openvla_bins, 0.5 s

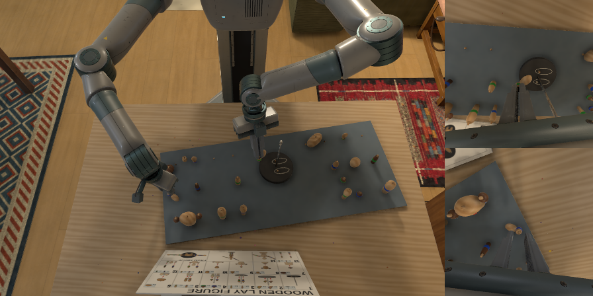R -185 137 1106, 10 39 92, -89 -37 25, 26. L 119 19 1094, 14 68 72, 94 -32 12, 4. Base. Camera 1089, -6 -48 -88

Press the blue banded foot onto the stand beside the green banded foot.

128 128 128 129 128 128 52 153 124 146 132 161 189 0 128 128 128
